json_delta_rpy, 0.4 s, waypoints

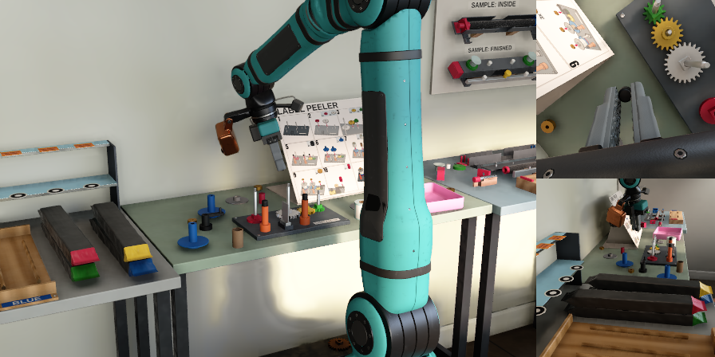R 589 115 114, -2 -29 -96, -100 8 -1, 12. Camera -1042 405 568, 95 -15 -28, -16 -99 -1

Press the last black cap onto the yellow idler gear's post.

{"arm": {"position": {"x": -66.6, "y": -44.7, "z": -47.9}, "rotation": {"roll": -0.3, "pitch": 0.5, "yaw": -15.1}, "grip": 0.00}}
